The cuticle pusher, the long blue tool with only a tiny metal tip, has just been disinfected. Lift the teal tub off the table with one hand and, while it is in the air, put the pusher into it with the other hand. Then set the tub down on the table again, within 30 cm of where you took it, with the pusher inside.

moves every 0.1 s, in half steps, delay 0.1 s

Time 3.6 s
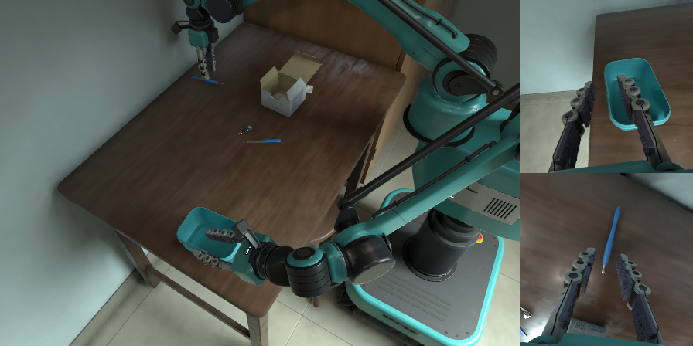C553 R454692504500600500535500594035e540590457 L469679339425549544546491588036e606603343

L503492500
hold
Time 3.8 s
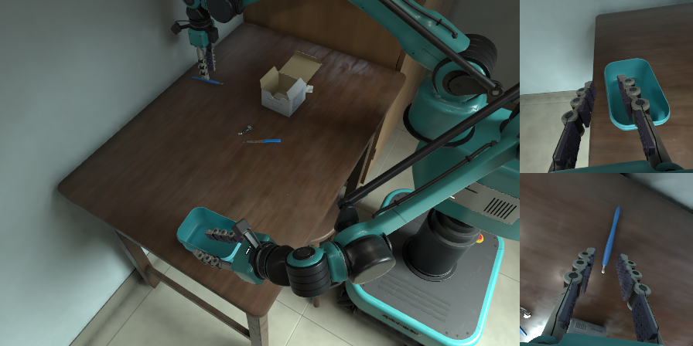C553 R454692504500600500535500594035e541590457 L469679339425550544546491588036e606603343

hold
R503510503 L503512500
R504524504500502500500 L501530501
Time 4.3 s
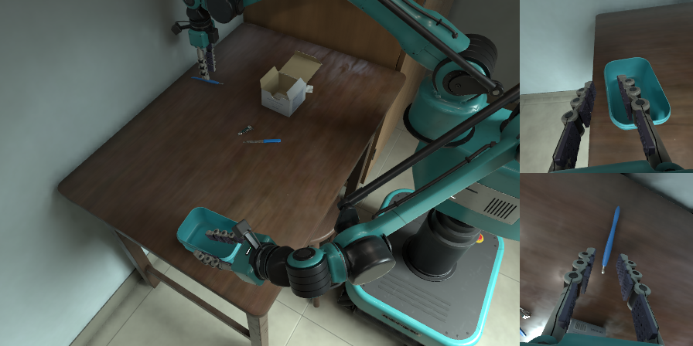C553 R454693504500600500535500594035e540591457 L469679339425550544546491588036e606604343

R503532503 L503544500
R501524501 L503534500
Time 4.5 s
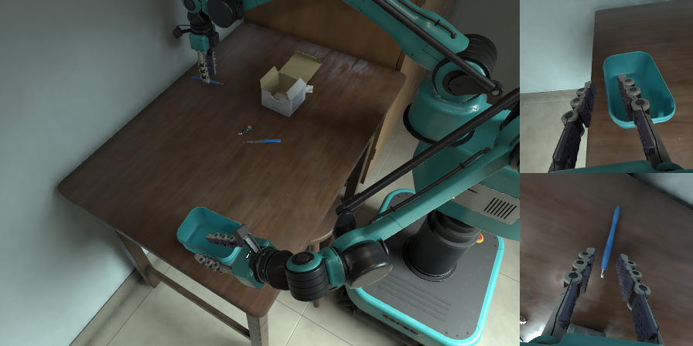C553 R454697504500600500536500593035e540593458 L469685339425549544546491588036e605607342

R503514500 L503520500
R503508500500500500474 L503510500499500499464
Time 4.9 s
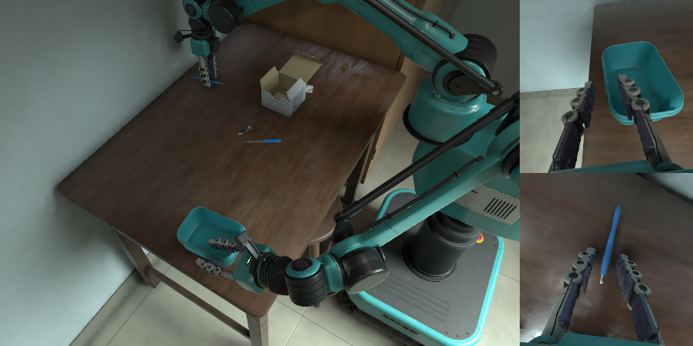C553 R454701504500600500536500593034e539595458 L469690339425549544546491588036e604611342

hold
hold
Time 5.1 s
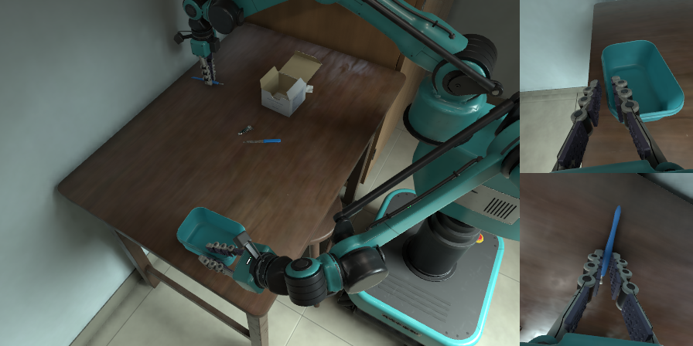C553 R454701504500600500536500593011e539595458 L469690339425550544546491588006e604611342

hold
R503492500500500500497 L501494501
R503474500 L501480507
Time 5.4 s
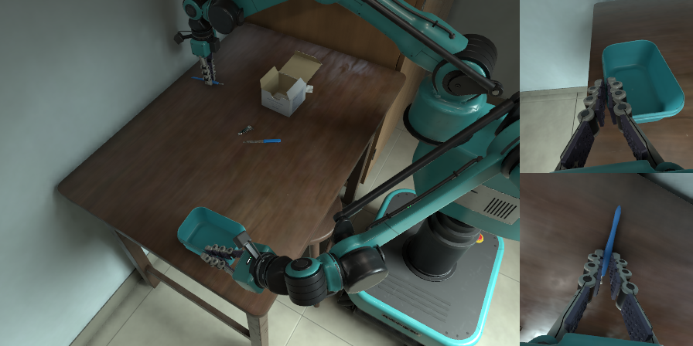C553 R454701504500600500536500593011e539595458 L469690339425550544546492588005e604611342

R503452497500498500500 L499466517
R503424489500496500500 L499452537
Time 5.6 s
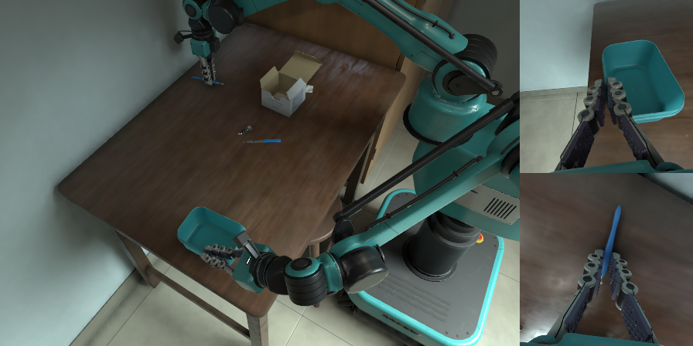C553 R454700504500600500536500593010e539595458 L469690339425550544546492588005e604611342

R505402476500494500500 L498448559
R507384455500492500500 L494450585
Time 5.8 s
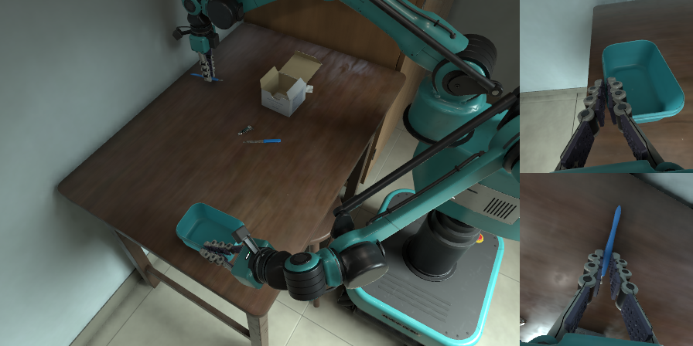C553 R454696504500600500535500594010e540592457 L469687341425550544546492588005e605608343

R510378431500492500500 L492452606501500501500
R512382404500490500500 L491458620
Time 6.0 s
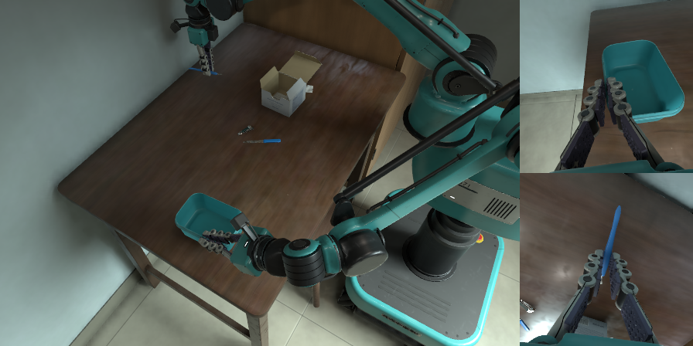C553 R454687501500600500534500594010e542586455 L468683346426550544546492588005e605604346

R514394383500490500500 L489464630
R516412365500490500500 L489470635
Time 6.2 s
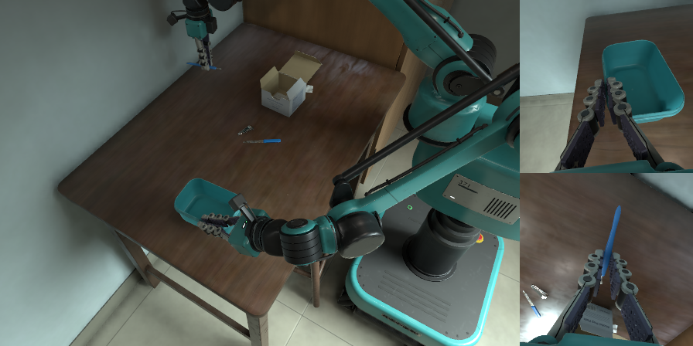C553 R455678495500600500531500595010e545579451 L467680355425550544546491588005e605600350

R518430355500490500500 L488472640
R520446348500490500500 L488476640
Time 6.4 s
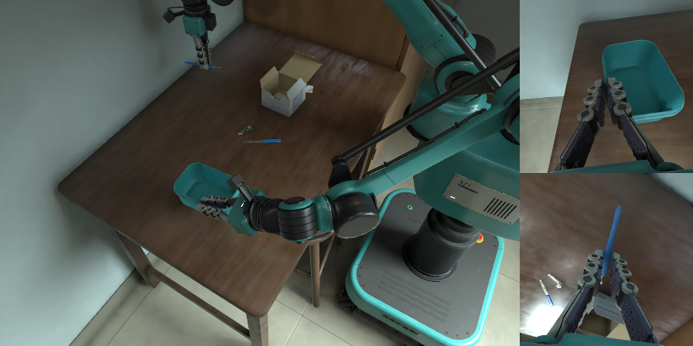C553 R456672487500600500529500596010e548572445 L466678363425550544546491588005e605598355

R520458345500490500500 L489478641
R520470342499492501500 L489482638
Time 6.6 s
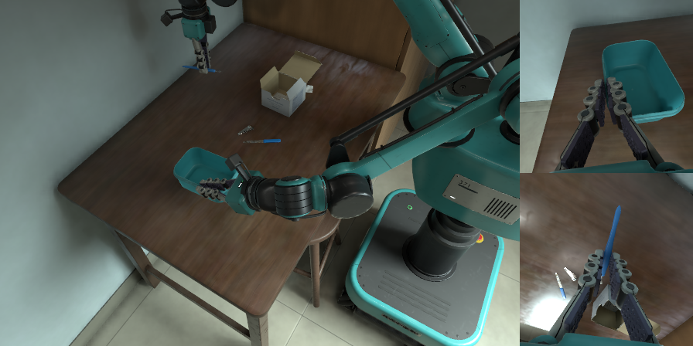C553 R457666473500600501526499597010e551566439 L465676377425550544546491588005e604596361

R520478342497492500500 L489484635
R520486348497492500500 L490486627
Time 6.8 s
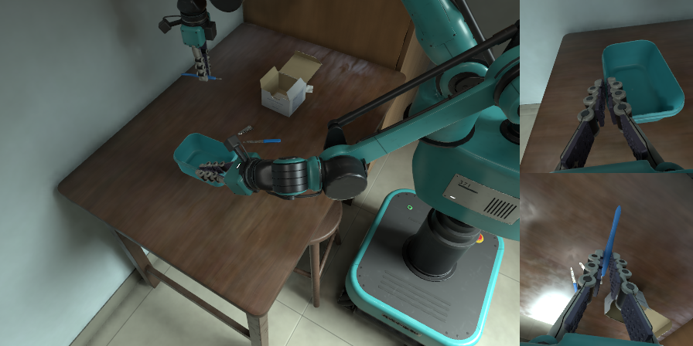C553 R459663460500600501523499597010e554562434 L463674388425550544546491588005e604595366

R518490361 L490486616
R517496380499494499500 L493488599
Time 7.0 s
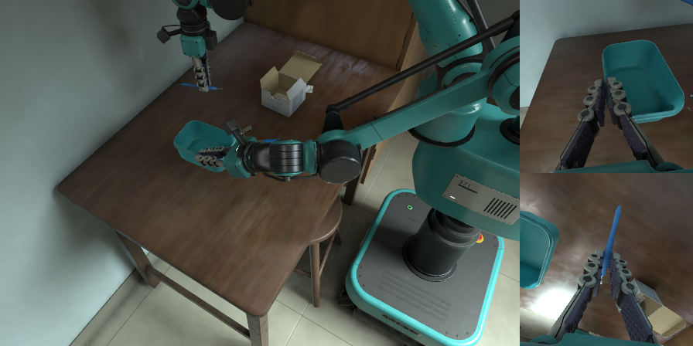C553 R460662451500600501522499598010e557559429 L463674395425550544546491588005e604596371

R514496403 L496490581
R511498438 L498492554
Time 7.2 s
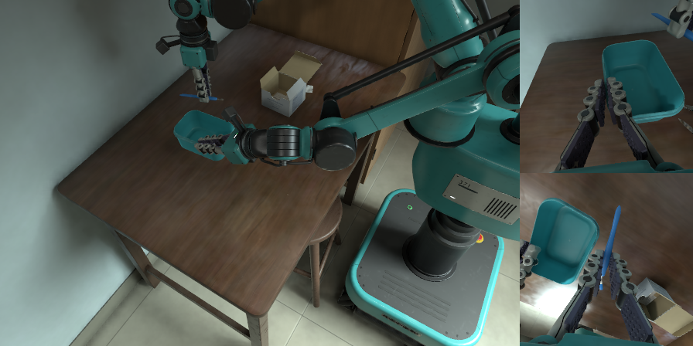C553 R461662437500600501520499598010e558558425 L461673406425550544546491588005e604596375

R507496466
hold
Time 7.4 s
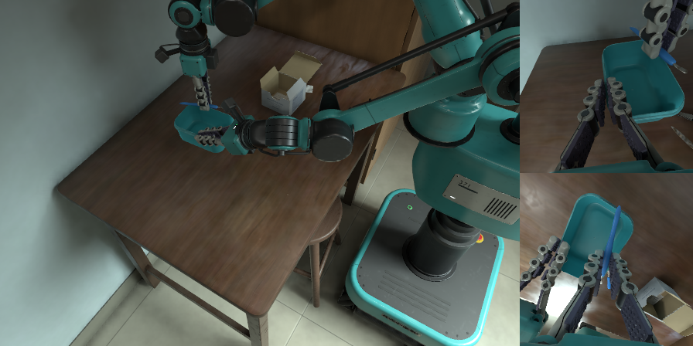C553 R462662431500600501519499598010e559557423 L461673412425550544546491588005e604597377

R503496497
hold
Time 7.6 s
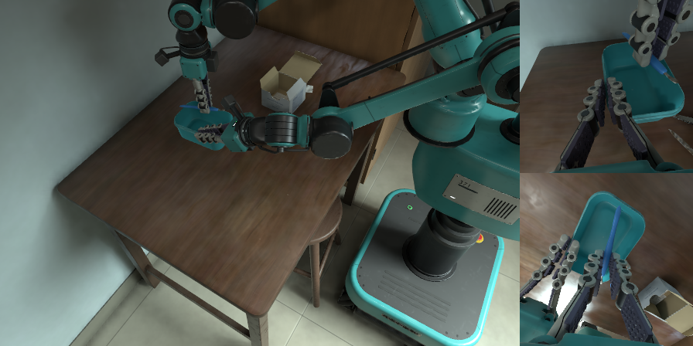C553 R462662429500600500519499598010e559557422 L461673413425550544546491588005e604597378

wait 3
R503496503
hold
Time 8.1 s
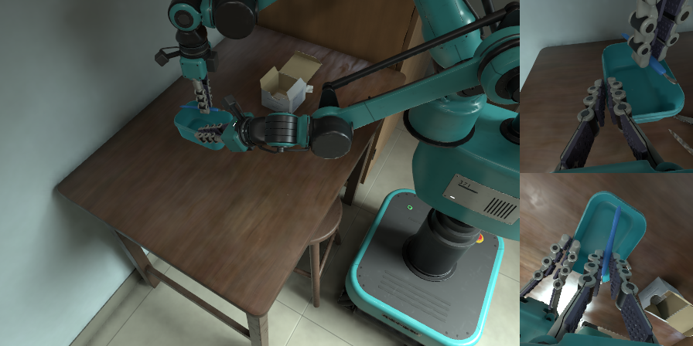C553 R462662429500600500519500598010e559557422 L461673413425550544546491588005e604597378

hold
R506514503
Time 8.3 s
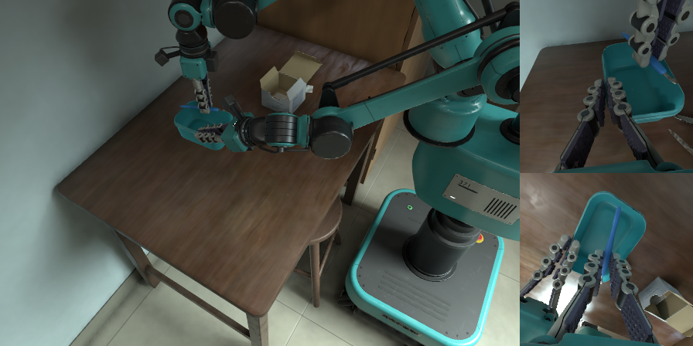C553 R462662430500600500519500598010e559557422 L461673413425550544546491588005e604597378

R507536502500500503500
R508560500
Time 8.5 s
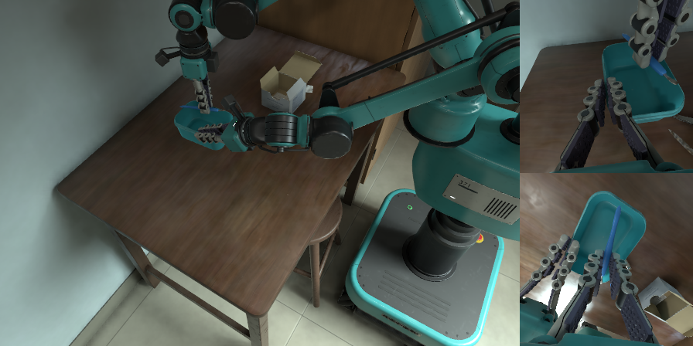C553 R462663430500600500519500598010e559557422 L461672413425550544546491588005e604597378

R508574500
R507574502
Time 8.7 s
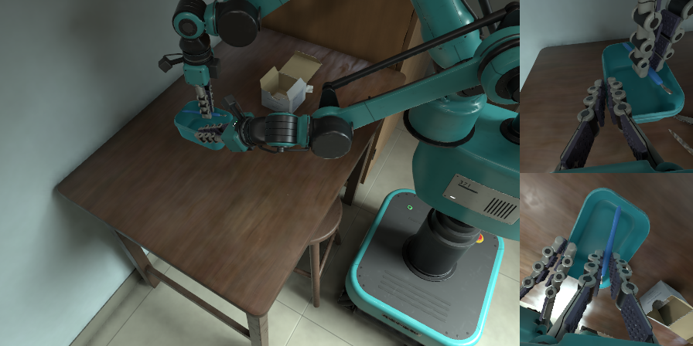C553 R463667430500600500519500598010e558558423 L461672413425550544546491588005e604597378

R506568500
R504554502
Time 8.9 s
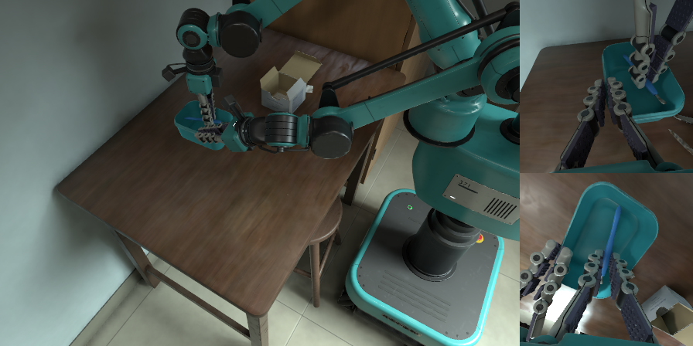C553 R463675430499600500519500598010e555560423 L461673413425550544546491588005e604597378

R503538500
R503522500
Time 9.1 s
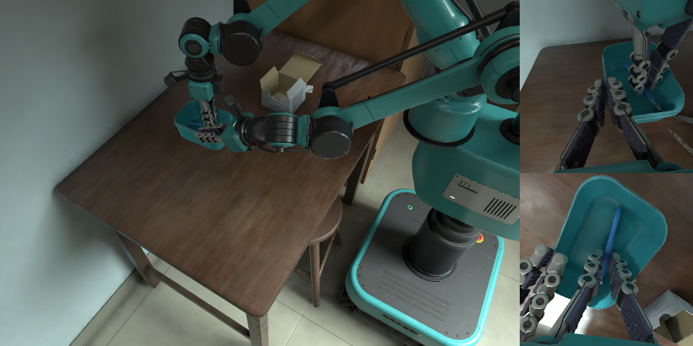C553 R463680430499600500519500598010e553562423 L461673413425550544546491588005e604597378

R503510500500500500510
hold
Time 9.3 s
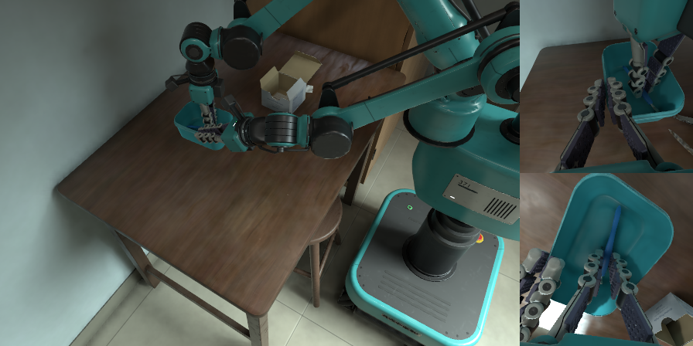C553 R463682430499600500519500598010e551563423 L461673413425550544546491588005e604597378

hold
hold
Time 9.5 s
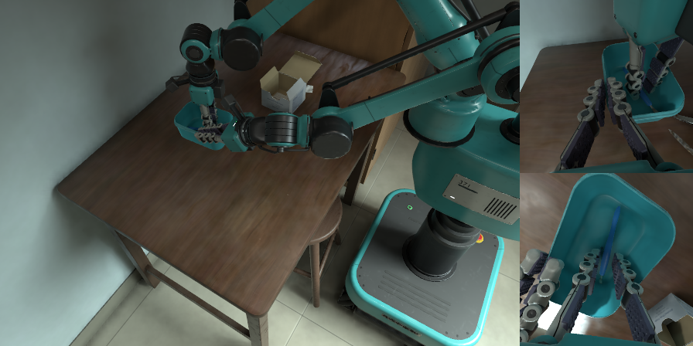C553 R463682430499600500519500598020e551564423 L461672413425550544546491588005e604597378

R501492501
R503470503
R503442509
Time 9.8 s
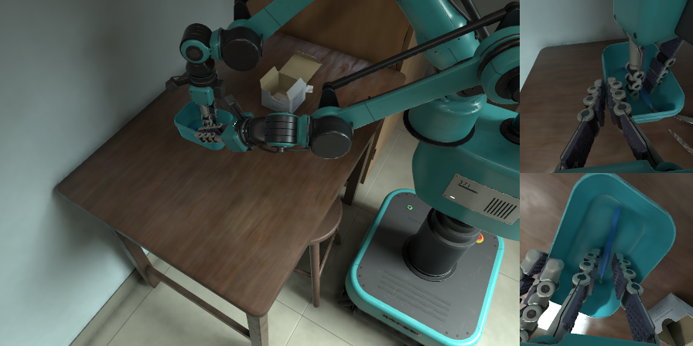C553 R463682430499600500519500598020e551564423 L461673413425550544546491588005e604597378

R502410520
R503392535 L503496497
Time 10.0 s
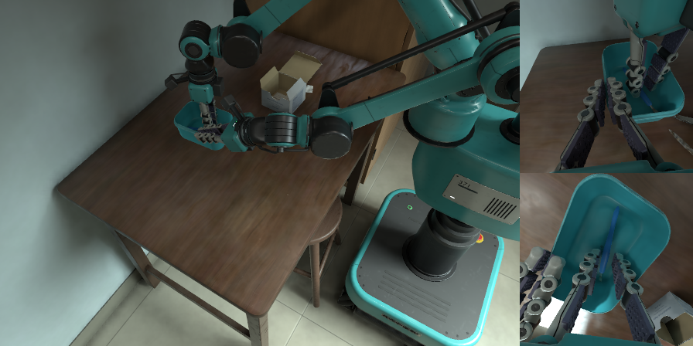C553 R463681430499600500519500598020e552562423 L461673413425550544546491588005e604597378

R502390561 L505498482
R500398585500500500514 L506502459
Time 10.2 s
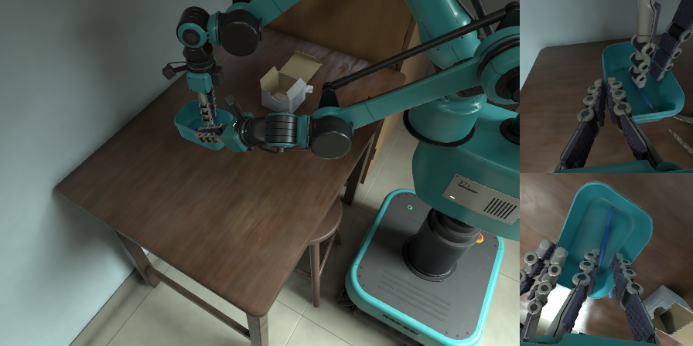C553 R463671432499600500519500598020e556560424 L461673413425550544546491588005e604597378

R499418602 L510510431
R497438606500500500528 L512518410
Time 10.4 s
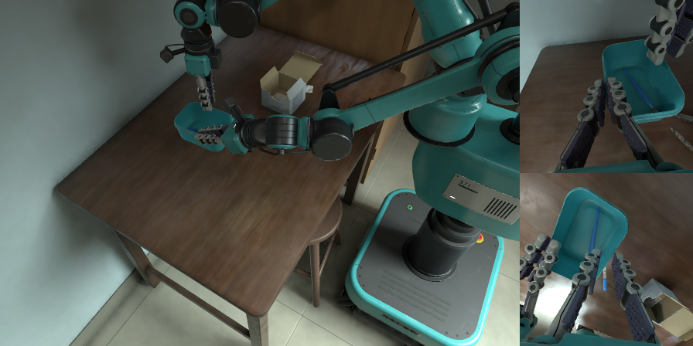C553 R463665436500600500519500598020e559557425 L461673412425550544546491588005e604597377

R498458600 L514536397
R498474586501500501513 L512550396
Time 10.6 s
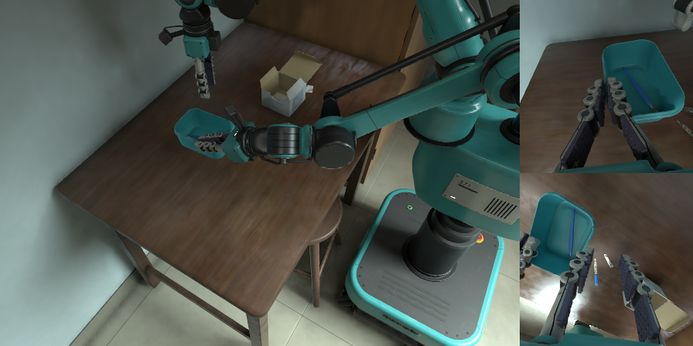C553 R463659444500600500519500598041e560557428 L461674406425550544546491588005e603597374

R499484558 L512562416
L509566437
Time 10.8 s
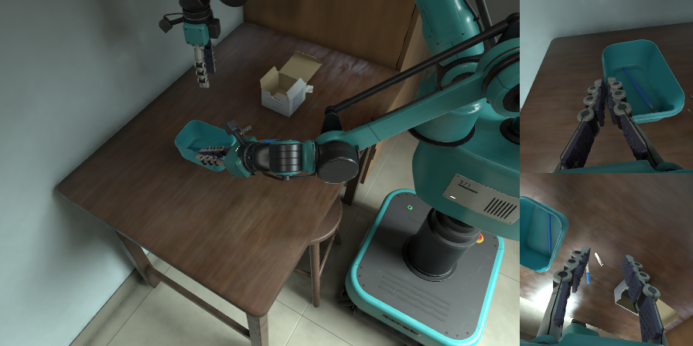C553 R462656452500600500519500598052e560557431 L462677398425549544546491588005e603598370

R502494511 L507558463
L505546482
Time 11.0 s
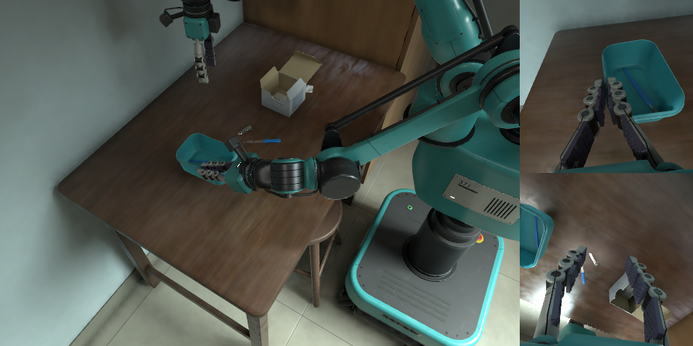C553 R462655457500600500519500598062e560558432 L463682391425549544546491588005e602602367

L503528492
L503514497499500499530
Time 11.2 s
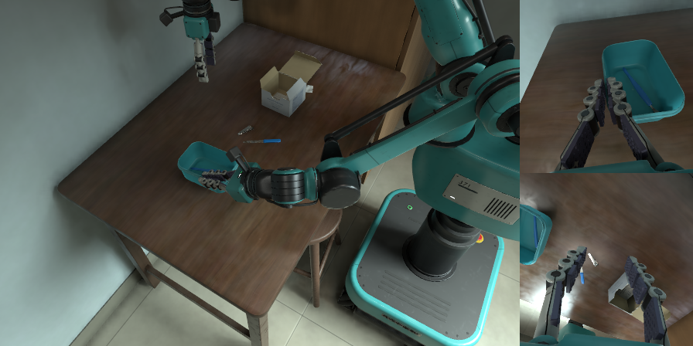C553 R462655457499600500519500598062e560557432 L463688388425549544546491588005e601605366

L503504500
hold
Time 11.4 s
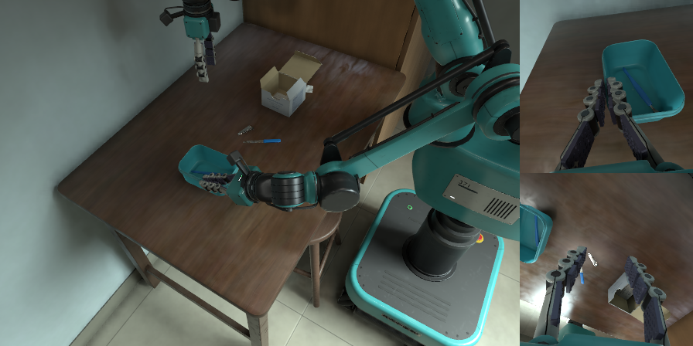C553 R462655457499600500519500598062e560557432 L463690388425550544546491588005e600606366

hold
hold
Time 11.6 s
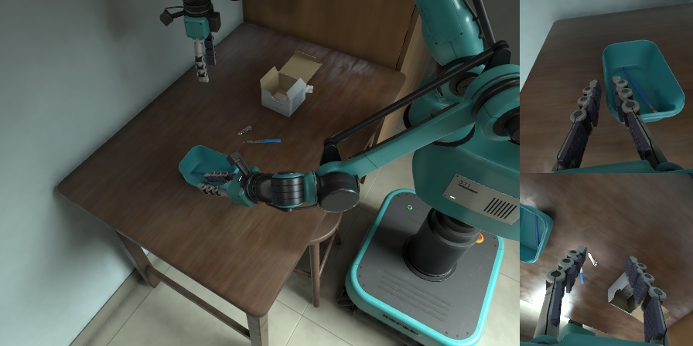C553 R462655457499600500519500598062e560557432 L464690388426550544546491588031e600606366

hold
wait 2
L504470496
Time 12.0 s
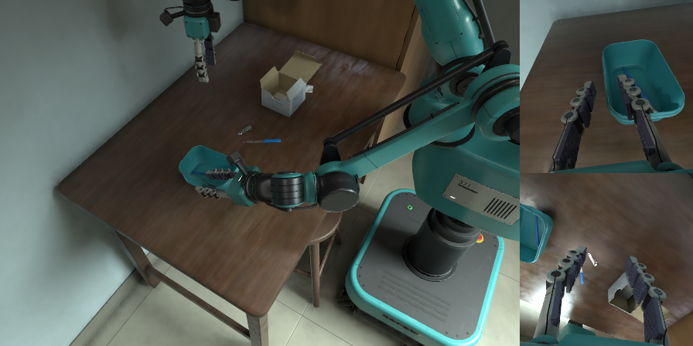C553 R462655457499600500519500598062e560557432 L464690388426550544546491588036e600606366

L509444489
L516412477
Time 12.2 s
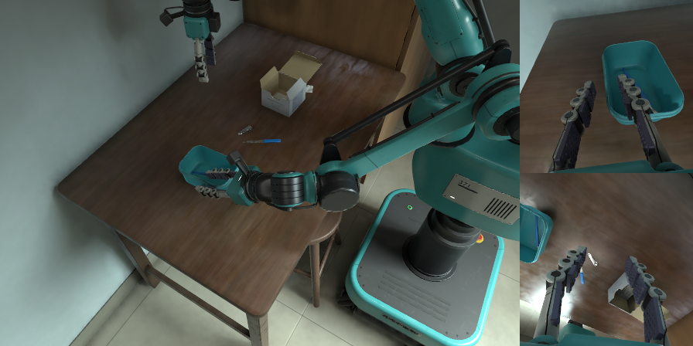C553 R462655457499600500519500598062e560557432 L464689388426550544546491588036e601606366

L524396464501500501518
L533388450
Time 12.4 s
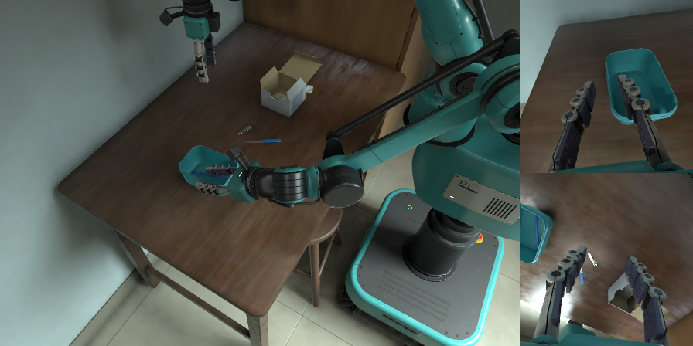C553 R462655457499600500519500598062e560557432 L465682386426550544546492588036e602601365

L538392441501500501536
L541404435
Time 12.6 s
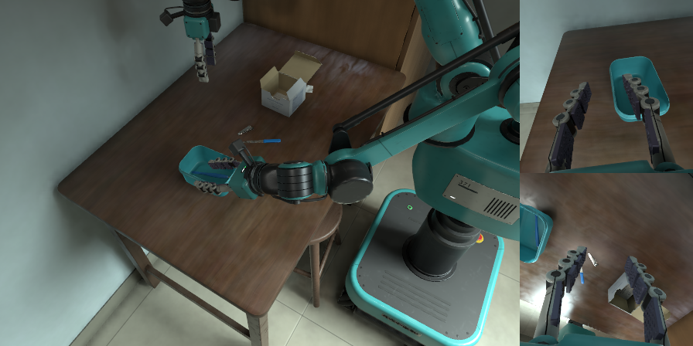C553 R462655457499600500519500598062e560557432 L466676383425550544546491588052e605594364

L538422441
L528448457
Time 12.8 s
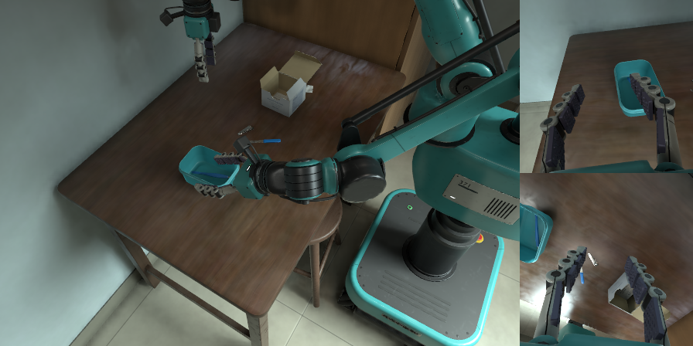C553 R462655457499600500519500598062e560557432 L469668378425550544546491588073e608587362

hold
hold
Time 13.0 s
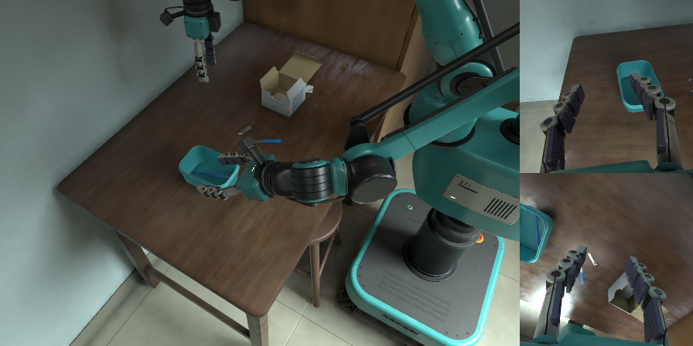C553 R462655457499600500519500598062e560557432 L472663373425550544546491588073e611583360

L503494497
hold
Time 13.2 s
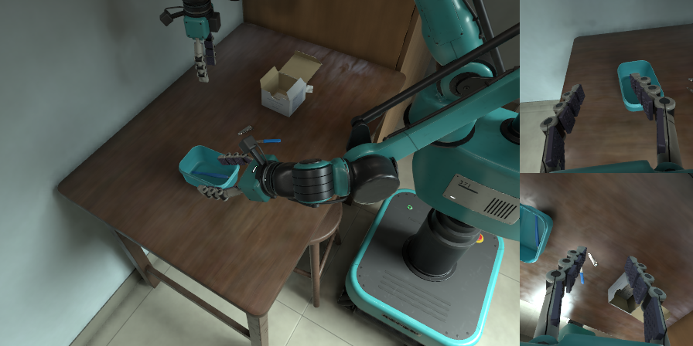C553 R462655457499600500519500598062e560558432 L473662372425550544546491588072e612582359

hold
hold
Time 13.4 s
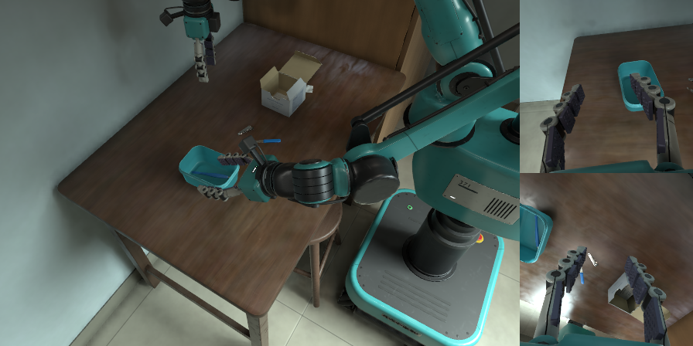C553 R462655457499600500519500598062e560558432 L473662372425550544546491588073e612582359

hold
hold
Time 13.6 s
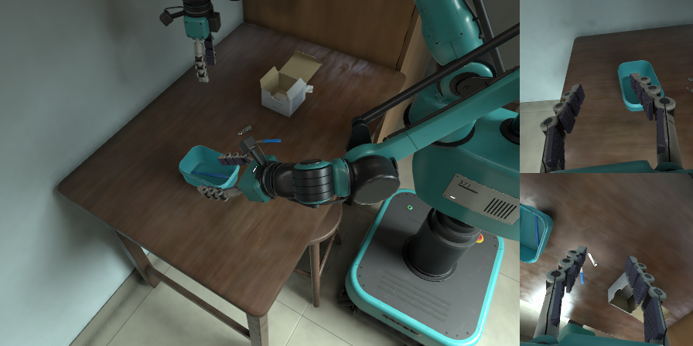C553 R462655457499600500519500598062e560557432 L473662372425550544546491588073e612582359

hold
hold
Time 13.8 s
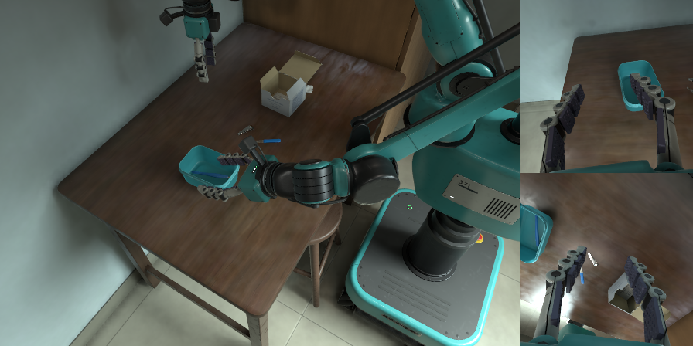C553 R462655457499600500519500598062e560557432 L473662372425550544546491588072e612582359

hold
hold
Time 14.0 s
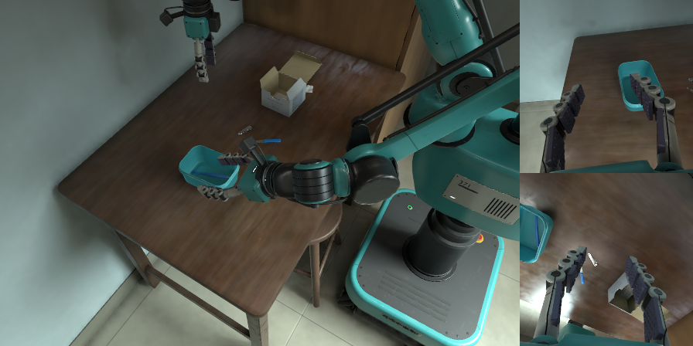C553 R462655457499600500519500598062e560557432 L473662372425550544546491588073e612582359

done
